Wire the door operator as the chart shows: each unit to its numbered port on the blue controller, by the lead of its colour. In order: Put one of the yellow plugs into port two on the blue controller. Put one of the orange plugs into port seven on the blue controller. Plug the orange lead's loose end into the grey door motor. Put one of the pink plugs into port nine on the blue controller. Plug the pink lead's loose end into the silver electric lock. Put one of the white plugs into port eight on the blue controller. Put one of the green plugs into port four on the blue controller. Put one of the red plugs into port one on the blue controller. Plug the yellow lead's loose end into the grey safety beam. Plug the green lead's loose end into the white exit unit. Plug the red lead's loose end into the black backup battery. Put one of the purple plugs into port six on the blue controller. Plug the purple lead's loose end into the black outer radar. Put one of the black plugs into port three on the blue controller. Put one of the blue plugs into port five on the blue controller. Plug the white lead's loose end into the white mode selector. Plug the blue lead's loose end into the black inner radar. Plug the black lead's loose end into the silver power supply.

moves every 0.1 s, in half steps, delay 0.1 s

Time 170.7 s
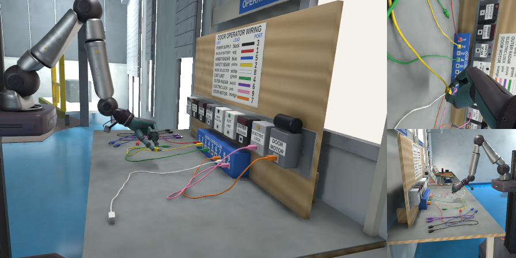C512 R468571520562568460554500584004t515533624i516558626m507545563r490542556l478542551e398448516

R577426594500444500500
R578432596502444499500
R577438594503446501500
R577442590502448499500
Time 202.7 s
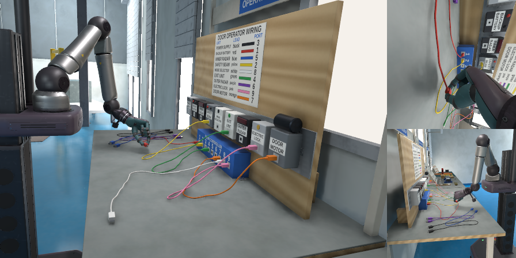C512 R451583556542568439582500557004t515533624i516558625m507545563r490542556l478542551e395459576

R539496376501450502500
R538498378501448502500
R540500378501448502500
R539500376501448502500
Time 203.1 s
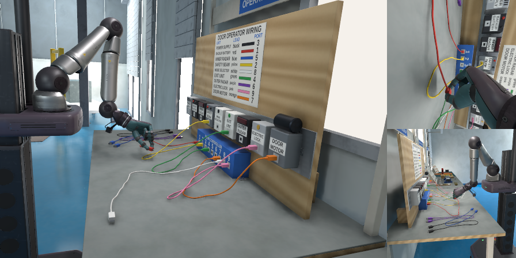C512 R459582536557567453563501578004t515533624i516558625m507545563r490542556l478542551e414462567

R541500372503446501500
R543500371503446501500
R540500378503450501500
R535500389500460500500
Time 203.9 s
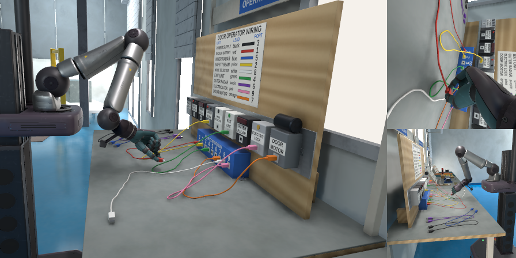C512 R470582506570568481526500596004t515533624i516558625m507545563r490542556l478542551e441474539

hold
Rt503516495r500501500
R501494502
R502476515500498500500
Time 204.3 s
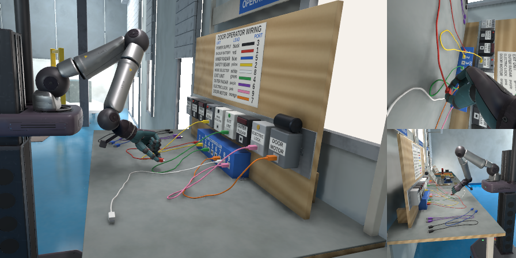C512 R470582506571568481526500597004t516533624i516558625m507545563r490543556l478542551e441474539

R503454535500496500500
R506438565500492500500
R511432594500486500500
R515434615500482500500
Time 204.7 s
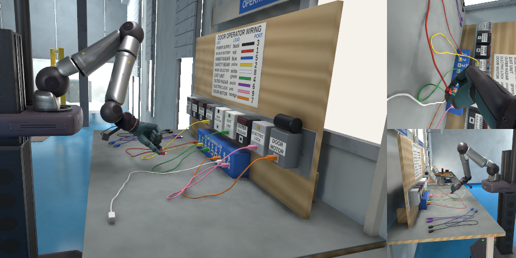C512 R471574515571568484522500598004t516533624i516558625m507545563r490543556l478542551e432464545

R518438627500480500500
R518444632500480500500e393434546
R518448636500480500500e399444537
R521450637500480500500e408454528
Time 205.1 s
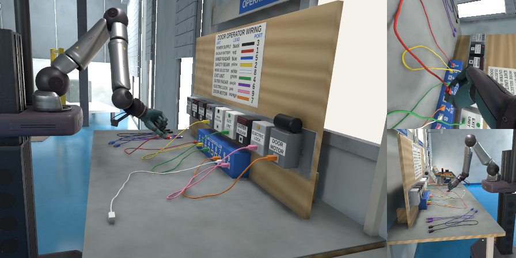C512 R475564537572568492511501599004t516533624i516558625m507545563r490543556l478542551e414452553

R522454639502478499500e418462518
R522456639502478499500e432472513
R521458637502478499500e442478511
R524458638500480500500
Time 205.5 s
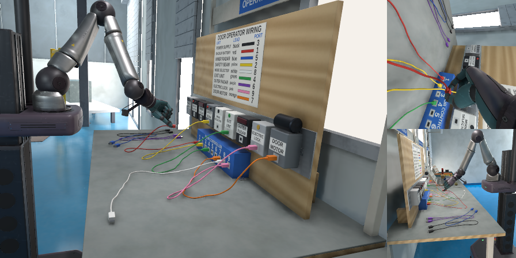C512 R479557561573568501499500600004t516533624i516558625m507545563r490543556l478542551e401446556

R524462638500480500500
R525464640500480500500
R526466639502480499500
R529468639502478499500
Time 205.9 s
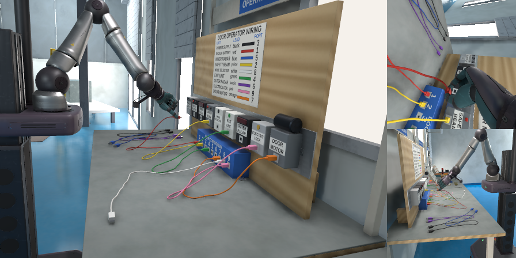C512 R483551584572569509487501599004t516533624i516558625m507545563r490543556l478542551e397446558

R531470638502478499500e504522532
R533474635502480499500
R536478627500482500500
R538488607500484500500
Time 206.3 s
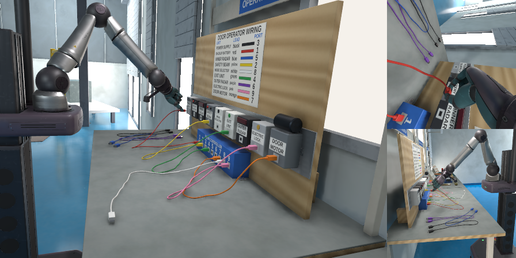C512 R489547608571569517476500597004t516533624i516558625m507545563r490543556l478542551e398450563

R539496583502488499500
R528500551502492499500
R515498524
hold
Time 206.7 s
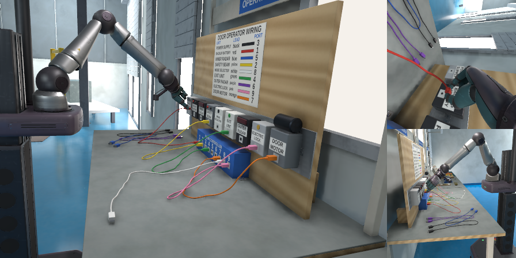C512 R495547619570568521470500595004t516533624i516558625m507545563r490543556l478542551e402454567

hold
hold
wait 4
R499520498502502499500
R501538502501502497500
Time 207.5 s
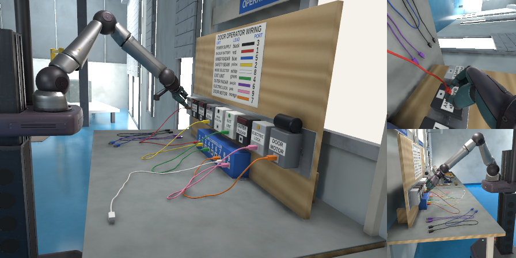C512 R495547619570568522470500595004t516533624i516558625m507545563r490543556l478542551e402455567

R505548502501502497500
R509540504
R507524501
hold
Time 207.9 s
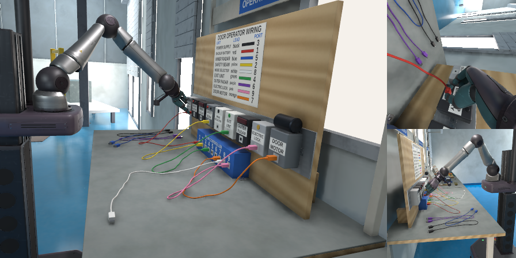C512 R496554620571567521471500596004t516533624i516558625m507545563r490543556l478542551e405459570

hold
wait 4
R499498498
R502498499
R506498499
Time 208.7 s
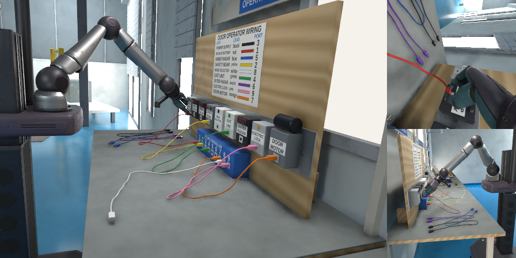C512 R496555620571567521471500596004t516533624i516558625m507545563r490543556l478542551e405459570

R509498500
R512498500
R513498502
R512498500
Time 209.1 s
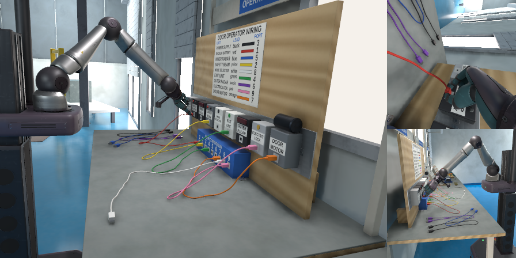C512 R498555621571567521471500596004t517533624i516558625m507545563r490543556l478542551e407460571

hold
R506500499
Rt499516494i502485494
hold
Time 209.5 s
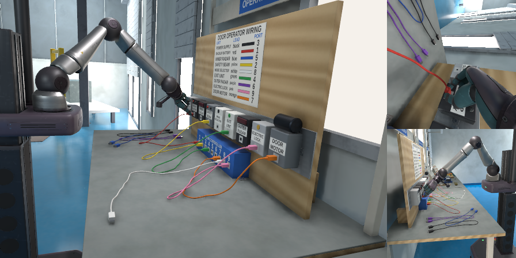C512 R498555621571567522471500596004t518533624i516558625m507545563r490543556l478542551e407461571

hold
hold
R507498496501498497500
R513498495501496497500t500525490i504475489
R518498495t502533484i507467482
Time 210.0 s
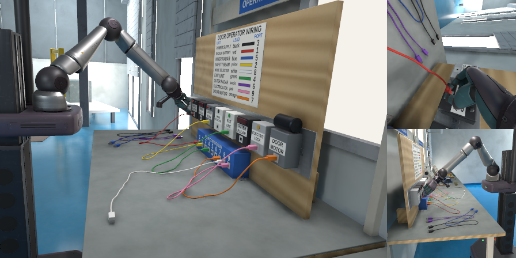C512 R499555621571567522470500595003t517533623i516559625m507545563r490543556l478542551e407461571

R522498495t502534484i506466482
R525498495i505466481
R527498494
R522500495
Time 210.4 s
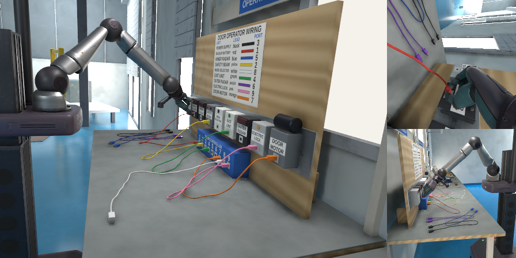C512 R500555621571567524468500595002t517535623i516559625m507545563r490543556l478542551e409462571

hold
hold
hold
R504498495
R494498497
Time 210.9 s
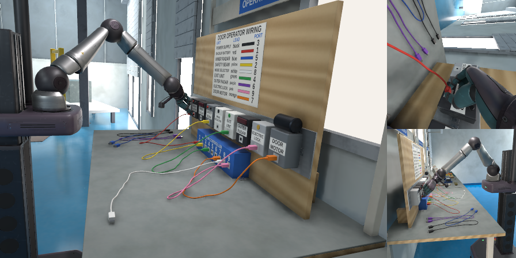C512 R500555621570567524468500595002t518535623i516559625m507545563r490543556l478542551e409462570

R491498496
hold
R497498495
hold
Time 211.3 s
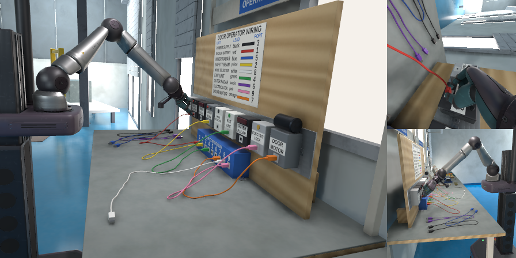C512 R500555621571567523469500595002t516535623i516559625m507545563r490543556l478542551e408461570

hold
Rt502518494i503481493
Rt501500500i500499500
Rt500498500i500502500
Rt500496500i500503500
Rt500492500i500507499m500500502r500499502l500499501
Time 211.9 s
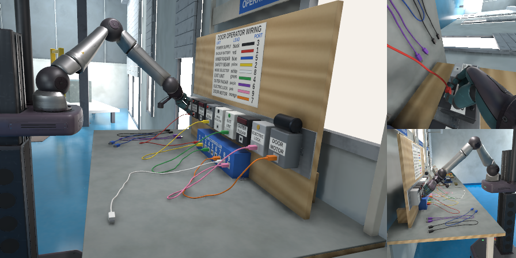C512 R500555621571567523469500595007t516532624i516562626m507545563r490543556l478542551e408461570

Rt499493500i499507499m500497504r500500504l501498505
Rt499495501m500499507r500499504l500499503
Ri499502500m500500506l501498503
R488488502500498500500m499501506r500497504l501498503
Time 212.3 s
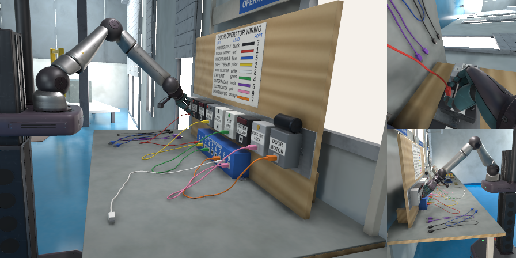C512 R500555621571567523469500595016t515525624i515569625m507543569r490542560l478540555e408461570

R468472508500494500500m499500504r500498504e474480498
R443468525500486500500r500499505
R421484548501476502500m500500502r500500502l500500501
R415518565499468503500r500500502l500500501
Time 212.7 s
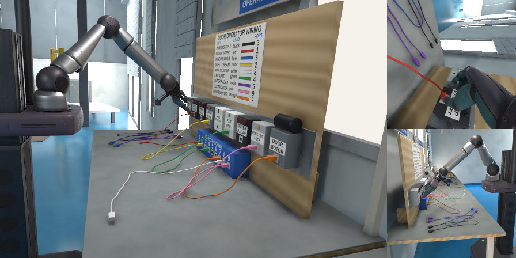C512 R492551625569567528463500593017t515525625i515570625m506543573r490540565l479538558e403458570

R417558573499462503500m500501501
R429588569499460503500l500501501
R442604560499460503500
R454604546499464503500
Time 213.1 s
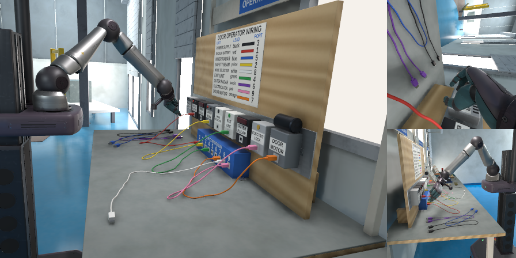C512 R480563638561568541444500583017t515525625i515570625m506543574r490540566l478539559e406465575

R466596533500472500500
R478574522500480500500e523562529
R487544509
hold
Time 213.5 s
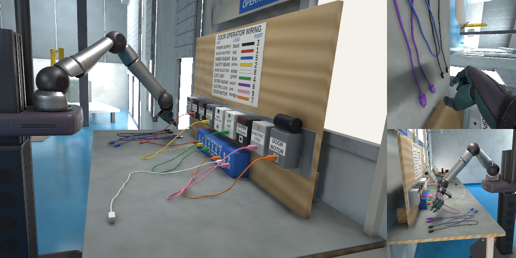C512 R475577643554568549433500574017t515525625i515570625m506543574r490540566l478539559e410475580

R497502499
hold
R499498498
R500502500
R509526509500502500500
R519552517500506500500
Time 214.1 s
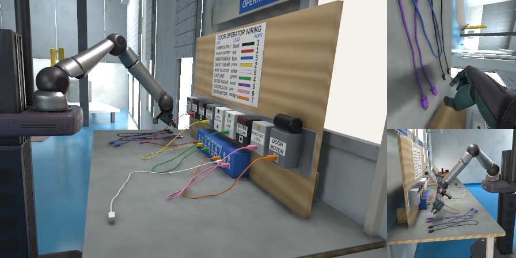C512 R475578643554568549433500574017t515525625i515569625m506543574r490540566l478539559e411476581

R522568520
R520564519
R511548512502502499500
R506534506
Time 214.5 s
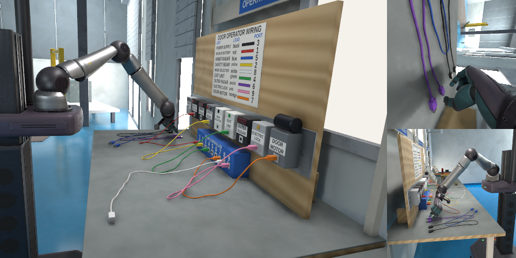C512 R478589647555569548434500575017t515525625i515569625m506543574r490540566l478539559e415486583

R501518502
hold
hold
hold
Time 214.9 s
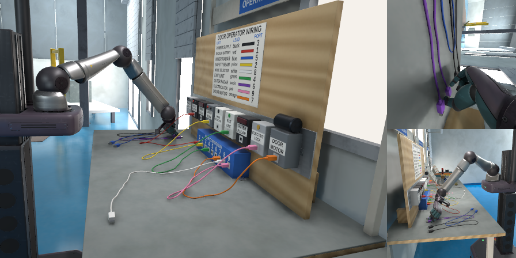C512 R479592647555568548435500576017t515525625i515569625m506543574r490540566l478539559e416488584

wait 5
Rt500506500i500496501
hold
Rt500506500i501494500
Rt500505500i501492500
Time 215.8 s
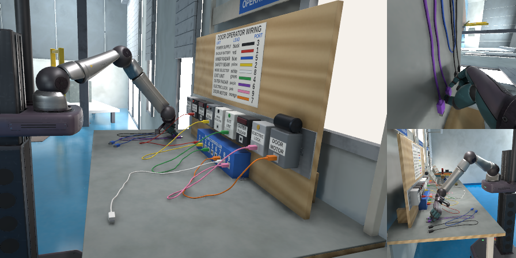C512 R479592647555568548435500576009t515530625i515566626m506544574r490540566l478539559e416488584

Rt500505500i501493500
Rt500505500i501493500
Rt500503499i500495498
Rt500510497i501489496m500500498r500501498l501500499
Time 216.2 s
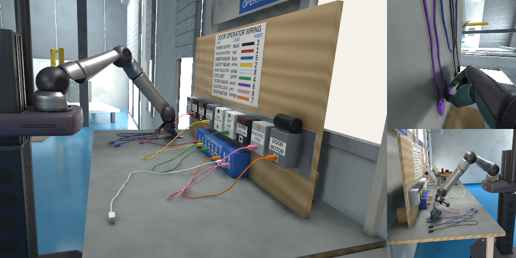C512 R479592647555568548435500576004t515533625i516560626m506544574r490540566l478539559e416488584

Rt501516494i502483494m500500497r500500497l501500497
Rt502519493i503483493m500500497r500500497
Rt502519493i503482493m500500497r500500497l501500497
Rm500500497r500500497
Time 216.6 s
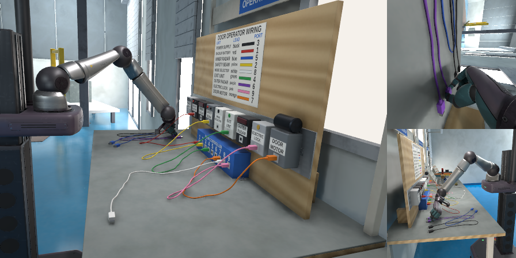C512 R479592647555568548435500576003t515534624i516559626m506544571r490540563l479539556e416488584

Rt502518494m500500497r500500497l500500498
Rm500500497r500500497l500500498
hold
Rm500500497r500501497l500501498
R497494495
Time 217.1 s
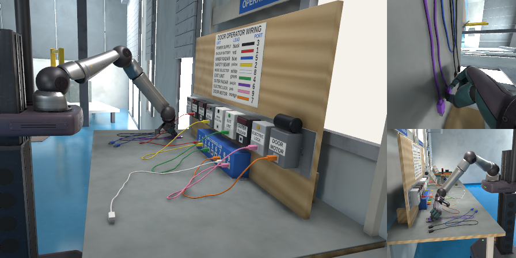C512 R479592647555568548435500576003t515534624i516559626m506544567r490540559l479539553e416488584

R490476478500502500500m500500497
R482456455500504500500m500500497r500501499l500501499
R473442421500506500500
R464442394500510500500
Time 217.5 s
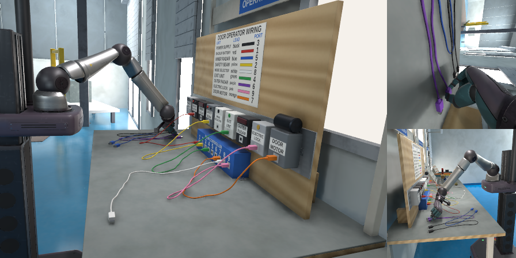C512 R477588643556568547436500577003t515534624i516559626m506545564r490541557l478541552e414481582

R461448371500512500500m500501499r499501499l500501499
R461454359500512500500e479424461
R466460352500512500500e485434460
R473466348498514501500e493444458
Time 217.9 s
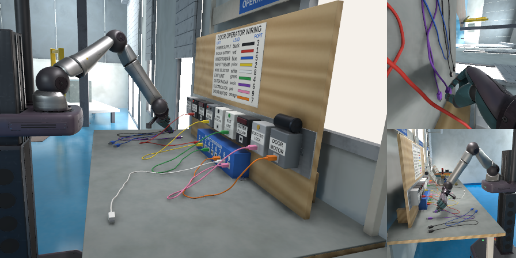C512 R471580622559568543441500581004t515534624i516559626m506545562r490542556l478542551e410468575

R483470345498514501500e504454454
R492476345500514500500e517466452
R506482341500514500500e531478453
R519488343500514500500e543492453
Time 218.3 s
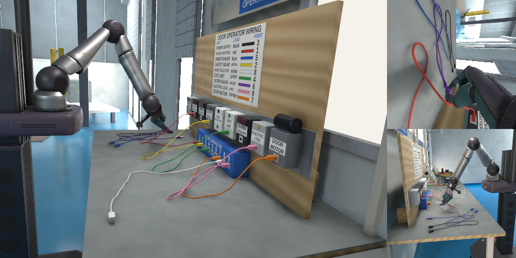C512 R469575597562568539447500585004t515534624i516559626m506545562r490542556l478542551e412461567

R534492346501512502500e554502452
R546496351501512502500e561514453
R560502357498512501500
R573508364498514501500
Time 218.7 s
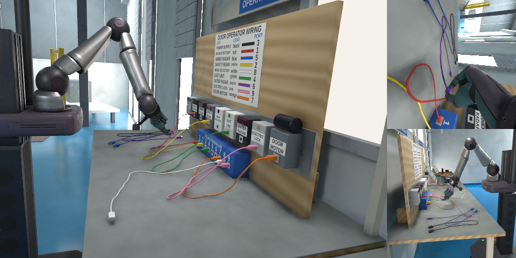C512 R474574572565568534454500589004t515534624i516559626m506545562r490542556l478542551e421463559

R586514370500514500500
R597516378500514500500
R604520386500514500500
R610524393500514500500
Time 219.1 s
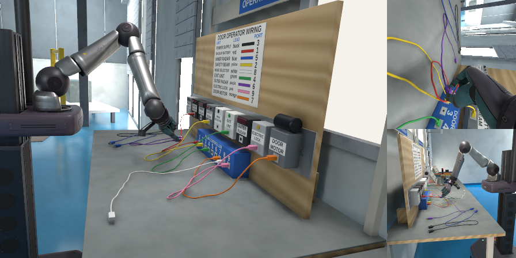C512 R489576551567568529461500592004t515534624i516559626m506545562r490542556l478542551e434470550

R613526403499514498500e567568447
R613528415499512498500
R604528436499510498500
R588526453500508500500
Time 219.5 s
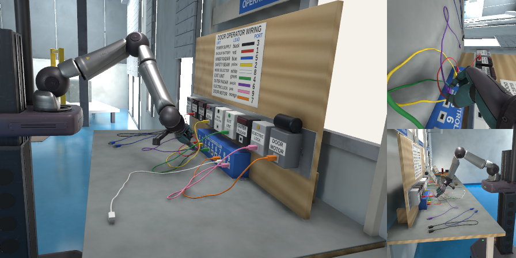C512 R508580535569569524467500594004t515534624i516559626m506545562r490542556l478542551e444481541

R556518474
R529508486499504498500
hold
hold
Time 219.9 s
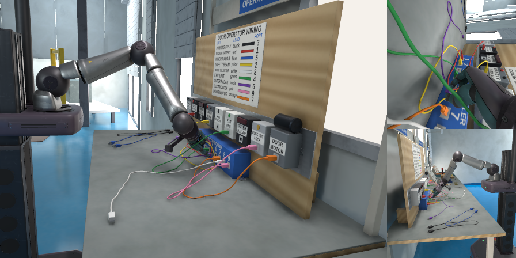C512 R518584530569569522470500595004t515534624i516559626m506545562r490542556l478542551e447485538

hold
hold
hold
hold
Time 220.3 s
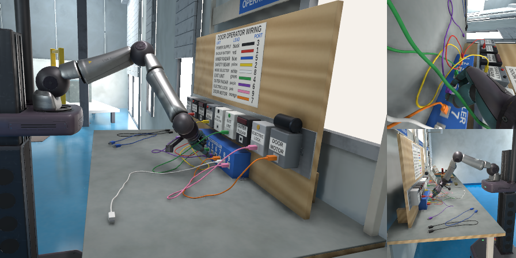C512 R518584531570568521470501596004t515534624i516559626m506545562r490542556l478542551e447485538

R498498501
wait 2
R498500501503502501500
R502500504508504502500
R507502505508506502500
R512500505
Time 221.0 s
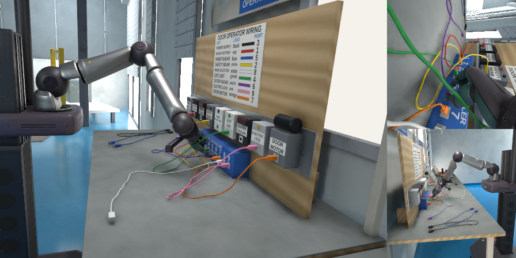C512 R519584531570568522472498596004t515534624i516559626m506545562r490542556l478542551e448486538

R512500505
R512498505
R512498505
hold
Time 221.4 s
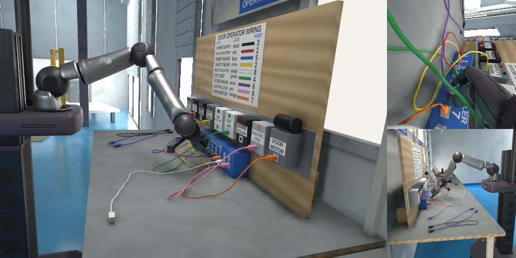C512 R521584532570569522473497596004t515534624i516559626m506545562r490542556l478542551e448487537

hold
R504498500
hold
hold
R509496500499498503500t501522492i504478491m500499501r500501500
